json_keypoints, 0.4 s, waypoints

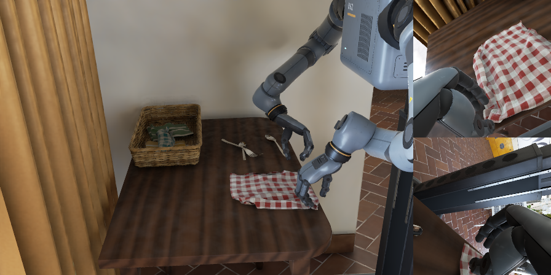R 241 -128 51, 12 55 -82, -96 29 5, 26, tips 17 25 123, 25 68 125, 6 68 125, -14 68 121. L 240 95 44, -16 -16 -97, -98 -5 17, 26, tips 17 -26 124, 25 -68 125, 6 -68 125, -14 -68 121. Base. Camera 538 1063 648, -1 -92 -40, -100 3 -4
{"right": {"points": [226.3, -194.7, 149.4, 263.5, -135.0, 49.5, 219.1, -121.6, 51.8], "thumb": [17.1, 24.8, 123.2], "index": [25.4, 67.6, 125.0], "middle": [5.6, 67.8, 124.5], "ring": [-14.5, 68.1, 120.9]}, "left": {"points": [259.3, 114.4, 161.1, 217.3, 94.3, 48.2, 262.2, 96.4, 40.4], "thumb": [17.0, -25.8, 123.7], "index": [25.4, -68.0, 124.9], "middle": [5.6, -67.8, 124.6], "ring": [-14.4, -67.8, 121.3]}, "base": [0.0, 0.0, 0.000]}

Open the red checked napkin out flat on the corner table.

{"right": {"points": [235.9, -207.7, 192.8, 277.1, -179.1, 81.3, 242.4, -148.7, 85.9], "thumb": [17.2, 24.3, 123.3], "index": [25.4, 67.7, 125.0], "middle": [5.6, 67.7, 124.6], "ring": [-14.0, 68.1, 120.8]}, "left": {"points": [268.7, 132.6, 187.7, 232.6, 120.2, 71.6, 277.4, 113.1, 67.4], "thumb": [16.9, -25.9, 123.7], "index": [25.1, -68.0, 124.9], "middle": [5.6, -67.7, 124.6], "ring": [-14.7, -67.6, 120.7]}}
